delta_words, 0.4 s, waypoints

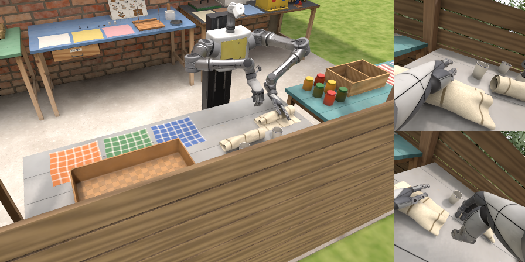R 371 1031 1585, 0 100 0, 42 0 -91, 32, tips 15 26 134, 25 75 135, 6 75 135, -11 76 131. L 480 1143 1599, -46 63 -63, -78 5 62, 40, tips 30 -104 101, 29 -155 104, 5 -166 110, -20 -155 107. Base. Camera 1188, 0 62 78, 100 0 0

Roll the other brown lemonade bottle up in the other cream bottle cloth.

R right 0t500500500i500501500r500500500 L right 6 down 5 near 16 tipleft 1 open 1t500500501i500500500m500500500r500499500 B500500500
